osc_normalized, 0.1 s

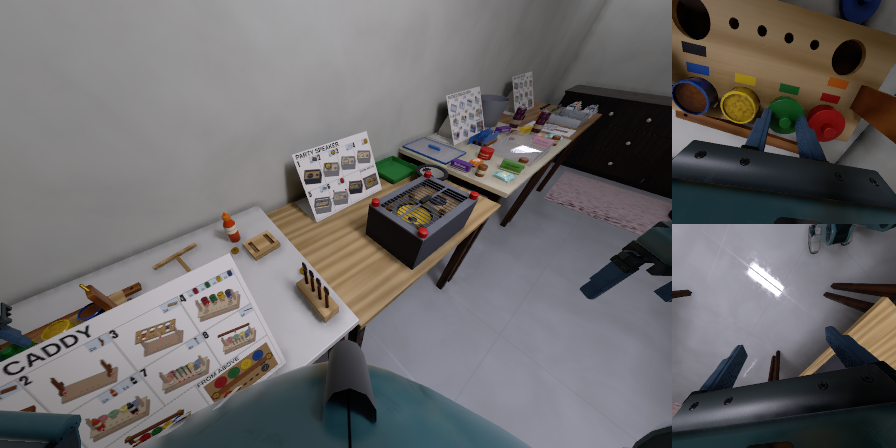R 325 -463 283, 0 0 -100, 0 100 0, 110. L 254 694 98, 0 0 -100, -76 65 0, 34. Base. Camera 113 3 607, 74 3 -67, 4 -100 0

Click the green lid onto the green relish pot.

[0.000, 0.000, 0.000, 0.000, 0.000, 0.000, -1.00, -0.025, -0.006, 0.075, -0.014, -0.006, -0.001, 0.20, 0.000, 0.000, 0.000]
